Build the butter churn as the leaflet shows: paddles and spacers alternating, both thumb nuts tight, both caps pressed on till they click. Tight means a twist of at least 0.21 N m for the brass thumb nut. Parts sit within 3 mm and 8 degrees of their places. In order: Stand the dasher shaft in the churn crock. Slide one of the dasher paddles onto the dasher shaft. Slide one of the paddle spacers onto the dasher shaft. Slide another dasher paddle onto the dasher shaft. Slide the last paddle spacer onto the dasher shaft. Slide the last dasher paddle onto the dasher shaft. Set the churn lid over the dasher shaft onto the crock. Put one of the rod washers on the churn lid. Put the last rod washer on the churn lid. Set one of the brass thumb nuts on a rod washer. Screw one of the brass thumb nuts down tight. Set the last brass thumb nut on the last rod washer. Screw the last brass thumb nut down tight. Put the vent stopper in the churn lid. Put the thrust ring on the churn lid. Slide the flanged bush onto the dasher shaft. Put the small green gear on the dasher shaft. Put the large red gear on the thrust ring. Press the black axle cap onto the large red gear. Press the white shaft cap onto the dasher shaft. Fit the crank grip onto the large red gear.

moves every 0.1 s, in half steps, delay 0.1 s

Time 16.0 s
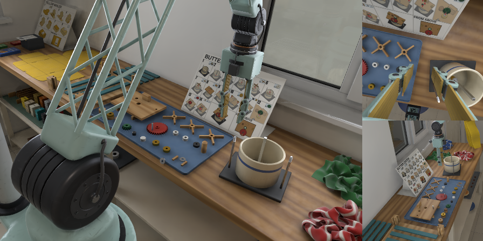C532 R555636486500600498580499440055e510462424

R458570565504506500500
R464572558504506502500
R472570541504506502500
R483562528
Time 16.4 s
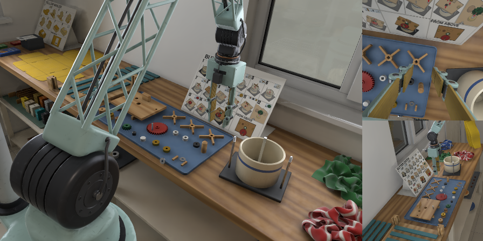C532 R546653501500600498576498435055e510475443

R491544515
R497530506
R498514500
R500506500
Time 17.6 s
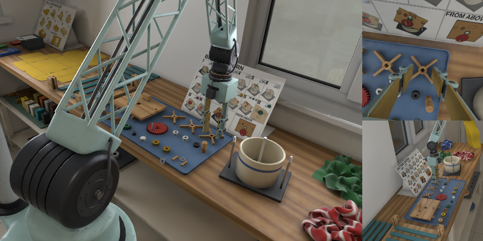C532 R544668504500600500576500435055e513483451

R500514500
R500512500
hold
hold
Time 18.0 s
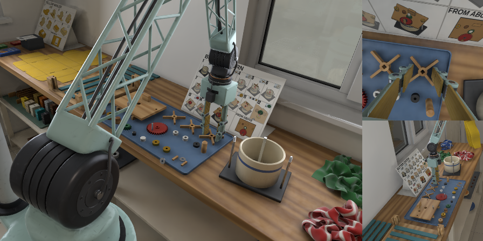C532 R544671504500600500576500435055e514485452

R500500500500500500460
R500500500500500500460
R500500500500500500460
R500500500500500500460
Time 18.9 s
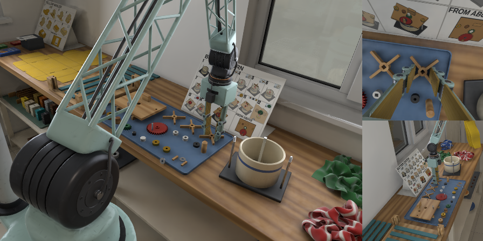C532 R544671504500600500576500435041e514485452

hold
hold
R502478496
R505456489500502500500
R515432474500508500500
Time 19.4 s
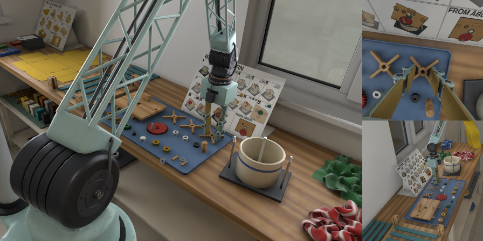C532 R544668503500600500576500435041e513481449

R526424461500514500500
R535420448498520502500
R540422442498522502500
R544428437496522502500
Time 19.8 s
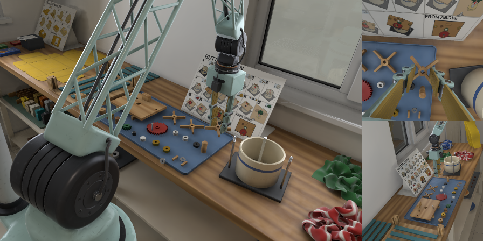C532 R550652494500600501568501426041e512469434

R544428435496524500500
R544426435498524498500
R544426435496526498500
R544424435496526500500
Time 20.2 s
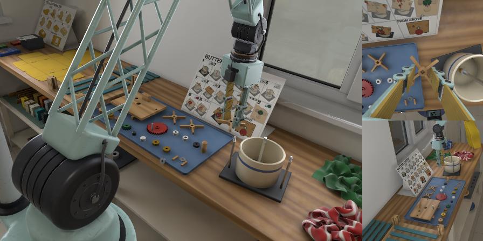C532 R559636480500600502554501416041e512459418

R544430437496524500500
R547434431496522500500
R551442426496522500500
R553452424496520500500
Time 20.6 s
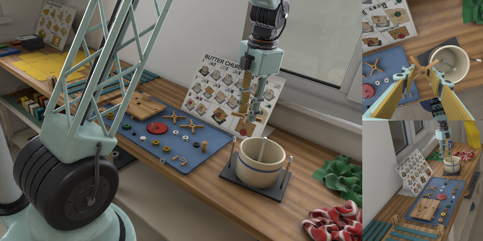C532 R569621466500600502538501407041e510452403

R549460429496518498500
R544476437496512498500
R537492448496506498500
R525510467
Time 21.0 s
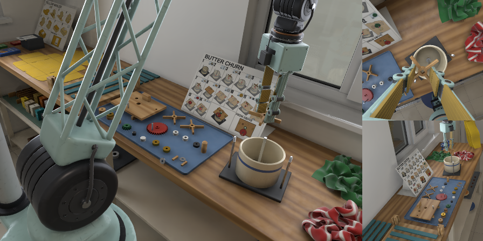C532 R579613452500600501528502404041e512450394

R511518485
R504514498
hold
R500500500
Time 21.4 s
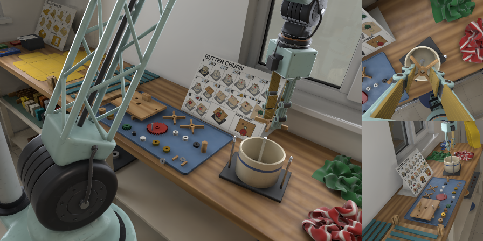C532 R581616449500600500527500404041e514451395

hold
hold
hold
R494518499500502500500
R490536497
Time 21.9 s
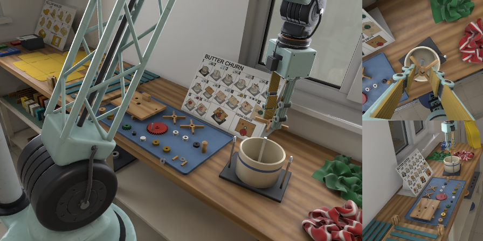C532 R581616448500600500527500404041e514451395

R492548499
R496544498
R500534500
R500524498
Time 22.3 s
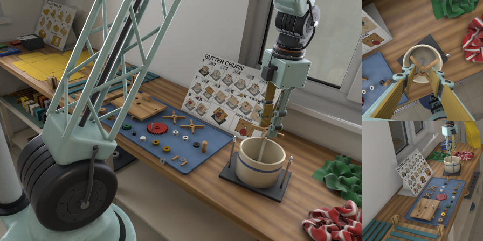C532 R580626448500600500526500404041e518454399

R500518500
R500514500
R500508500
hold
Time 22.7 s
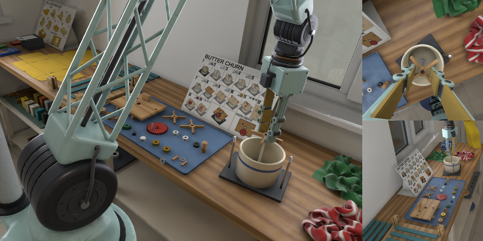C532 R580629448500600500526500404041e520455400

hold
hold
R500518500
R500540500
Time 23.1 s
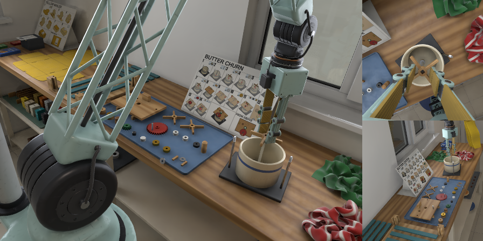C532 R580631448500600500526500404041e520456401

R500556502
R498558500
R500560500
R500562498
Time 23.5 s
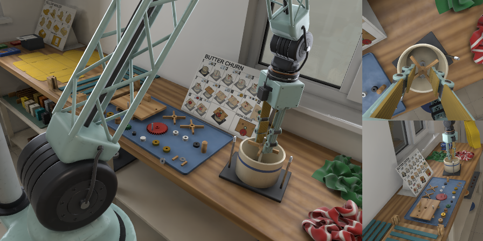C532 R580643448500600499526499404041e528462407

R500560500
R500558500
R500550500
R500538500
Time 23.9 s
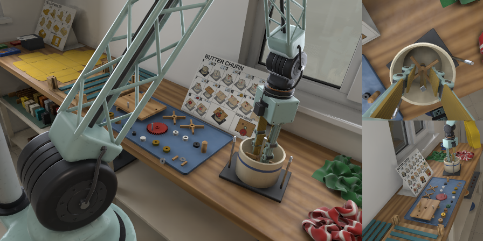C532 R580656448500600499526500404041e535469412

R498524498
R498514500
R500506500
hold
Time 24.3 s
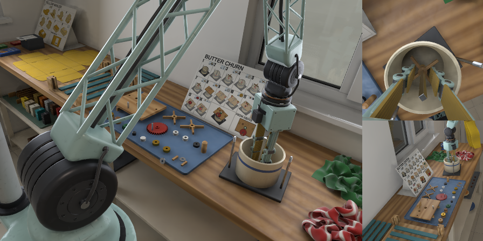C532 R580660448500600500526500404041e537471414

hold
R500500500500500500511
hold
hold
hold
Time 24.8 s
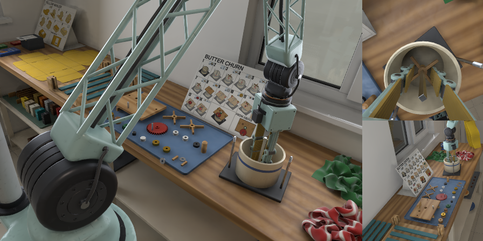C532 R580660448500600500526500404053e537471414

hold
hold
R500478500
R500452500
R500422498
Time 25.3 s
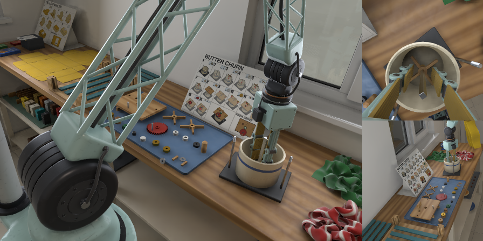C532 R580655448501600500526500404053e534468411

R500406500
R500396500
R496394502
R487400511
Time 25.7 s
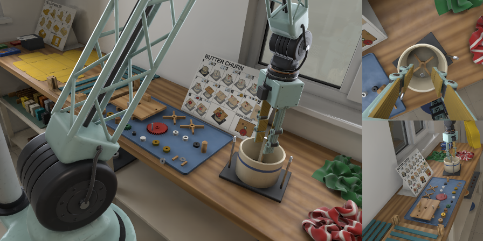C532 R580633448501600500526500404053e521456401

R470410523498500502483
R448444543
R428482560498502502500
R416514567
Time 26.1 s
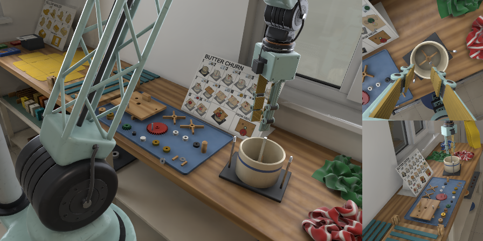C532 R569620456501600500526499403036e509451400

R416528567
R420538564
R420546562
R422550560
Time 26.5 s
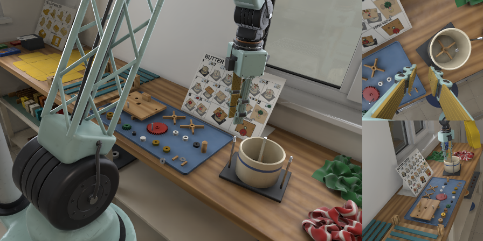C532 R554627469502600498525498403036e505452408

R422552560
R424554560
R424554560504500504500
R424554560
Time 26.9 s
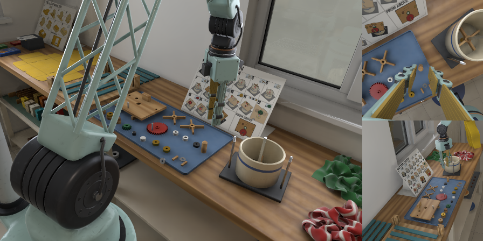C532 R535639483501600498525498403036e499459425

R426554560
R429560555
R437562549
R453562537
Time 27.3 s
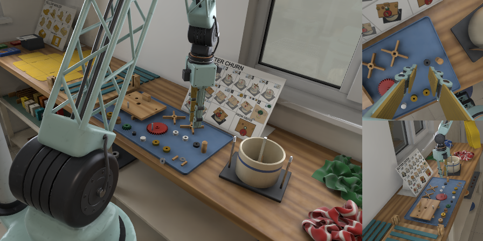C532 R520651495501600498525498403036e494466439

R468556523
R483544514504502504500
R492530505
R498514500
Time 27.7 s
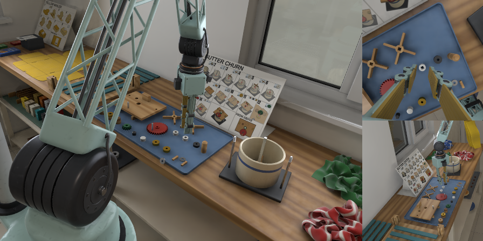C532 R516661498500600499524499403036e495472447

R500506500
hold
R500500500500500500500
hold
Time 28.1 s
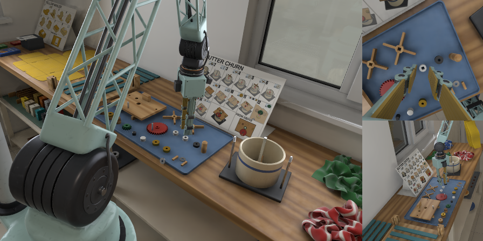C532 R516661498500600500524500403036e495473447

hold
R500516500
R500530500
R500534500
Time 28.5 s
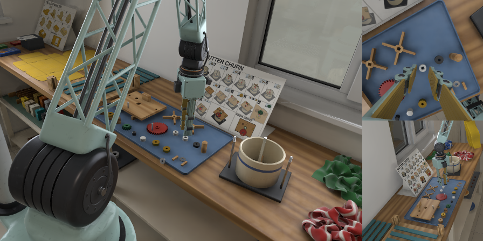C532 R516665498500600500525500403036e496475449

R500526498
R500520498
R500518500
R500514500
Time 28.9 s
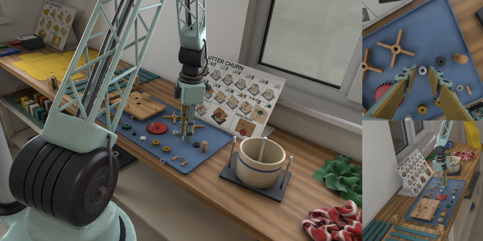C532 R516670498500600500524500403036e497478452

R500512500
hold
hold
R500500500500500500464
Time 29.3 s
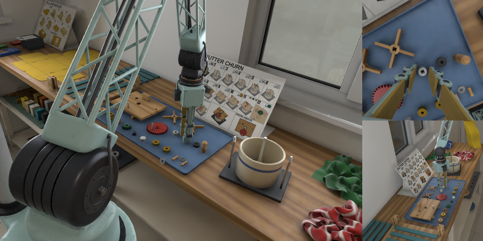C532 R516671498500600500525500403036e498479453

hold
hold
hold
hold
hold
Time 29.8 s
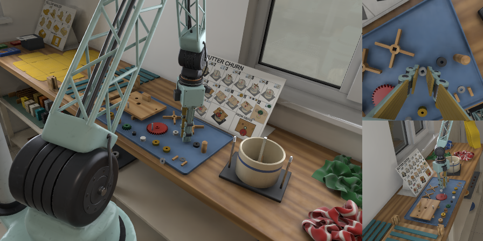C532 R516671498500600500525500403023e498479453

hold
hold
R500478500
R500452500
R507424493500498500500
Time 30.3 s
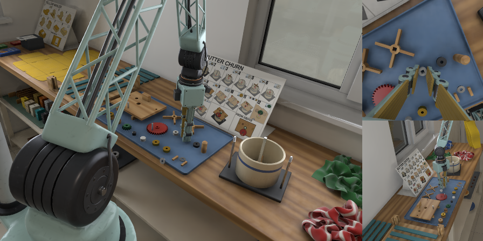C532 R516668498500600500525500403022e496475450

R521412486500496500500
R539414468498494500500
R558424456498494500500
R571438447498494500500
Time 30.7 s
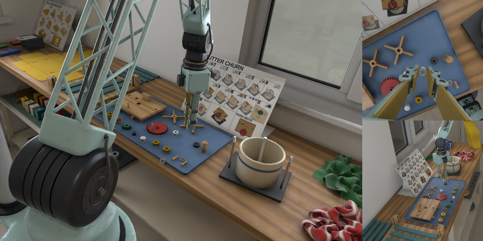C532 R522650493501600501528501404022e496464435

R577444442498494500500
R579448442496494500500
R579448442496494498500
R579448442496492496500
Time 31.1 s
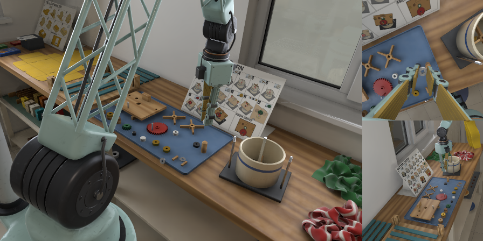C532 R538638482499600502532502405022e502457420

R578448440498492496500
R578450440496494498500
R578450440496494498500
R581452442496494498500
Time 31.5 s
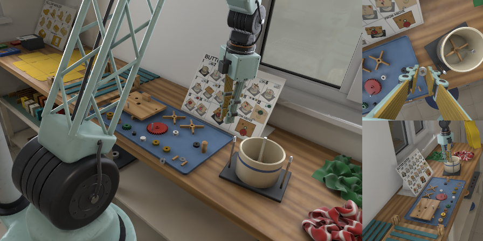C532 R554627469499600501537502407022e506452407

R580452440496494496500
R579456442498494496500
R575460444
R565474449496498498500
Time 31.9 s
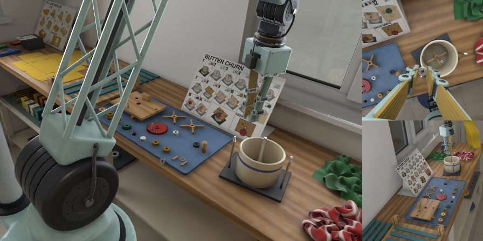C532 R571616456499600502542502409022e509450396

R554490460496498498500
R536508474
R519516486
R508514497
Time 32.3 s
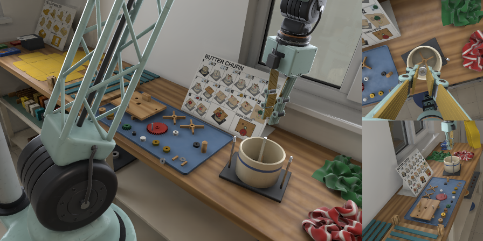C532 R580614449499600501542501409022e513450394

R502504500
hold
hold
hold
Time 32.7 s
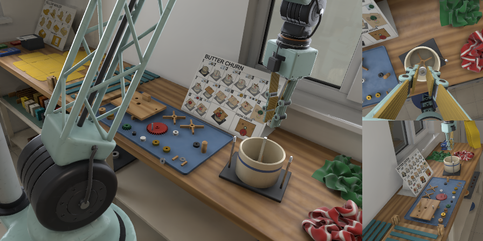C532 R581616449500600500542500409022e514451395

R494520499
R490538497500502500500
R494548497500502500500
R496544498
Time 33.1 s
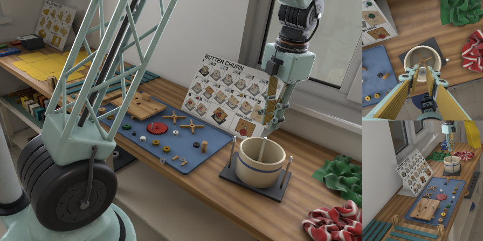C532 R580621448500600500541500409022e516453397

R500536500
R498526500
R500518498
R500514500
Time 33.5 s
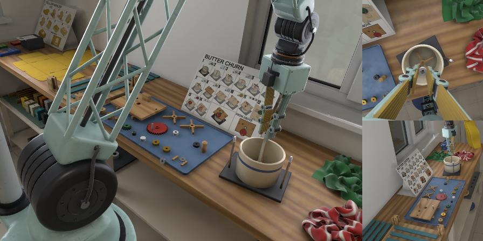C532 R580628448500600500542500409022e520455400

hold
hold
hold
R500500500
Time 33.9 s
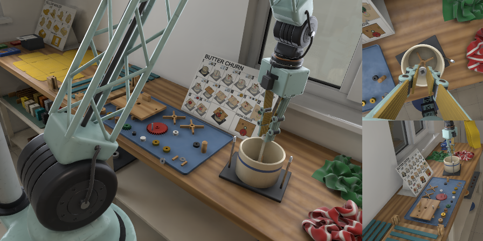C532 R580630448500600500542500409022e520455400

R500504500
R500522500
R500544500
R502560500
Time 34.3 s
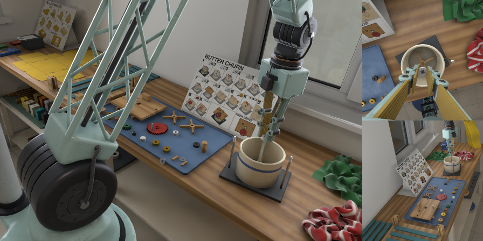C532 R580633448500600500542500409022e523458402

R500566500
R500566500
R500566500
R500556498
